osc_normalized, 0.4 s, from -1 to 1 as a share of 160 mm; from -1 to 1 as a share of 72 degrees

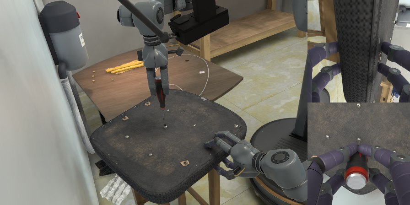R 678 -324 369, 0 0 -100, 71 70 0, 0, tips 23 -10 176, 22 8 174, -22 6 174, -22 -10 175. L 647 -111 167, -11 -90 -42, -5 -42 91, 64, tips 23 46 175, 22 -37 175, -22 -36 175, -22 45 175. Camera 1243 319 873, -53 -65 -54, -71 69 -14

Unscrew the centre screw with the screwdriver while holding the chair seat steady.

[0.002, 0.004, -0.013, 0.005, -0.003, 0.344, 1.00, 0.000, 0.000, 0.000, 0.000, 0.000, 0.000, 0.000, 0.000, 0.000, 0.000, 0.000, 0.000, 0.000, 0.000, 0.000, 0.000, 0.000, 0.000, 0.35, 0.000, 0.000, 0.000, 0.000, 0.000, 0.000, 0.000, 0.000, 0.000, 0.000, 0.000, 0.000]
